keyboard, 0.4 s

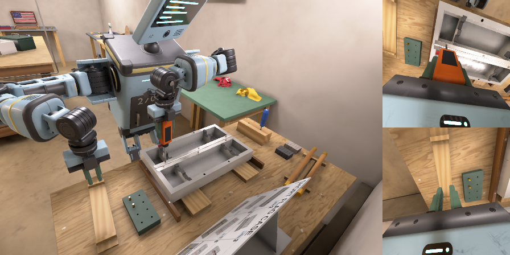R -280 485 423, 1 100 0, 81 0 59, 17. L -73 413 594, 1 100 0, 78 0 62, 42. Base. Camera 643, 3 54 84, 100 -6 0

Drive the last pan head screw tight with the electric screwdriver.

L> d1 r2 x10
